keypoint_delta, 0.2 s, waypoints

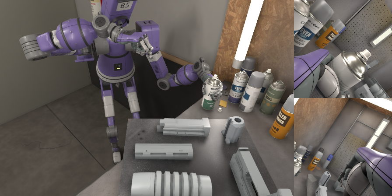R 9 355 726, 54 81 -23, 72 -58 -37, 0, tips 21 44 80, 18 47 124, 6 44 74, -10 40 67. L 304 572 765, -46 15 -87, -89 -4 46, 29, tips 10 -18 122, 20 -65 123, 4 -59 124, -12 -67 121. Camera 689, 0 61 79, 100 1 0

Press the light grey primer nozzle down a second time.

R461500496496500496495501495t500500500i500500500m500500500r500500500 L499512500514501493488500507t507461489i500524493m501509496r500505499
